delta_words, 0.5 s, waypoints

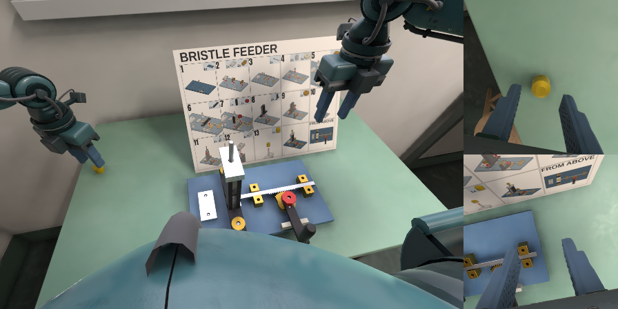R 215 276 346, 0 100 0, 98 0 20, 45. L -365 407 324, 0 100 0, 96 0 -28, 42. Base. Head -12 50. Camera 1256, 0 77 64, 100 0 0

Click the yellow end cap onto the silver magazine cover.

R right 0 L down 32 B500500500
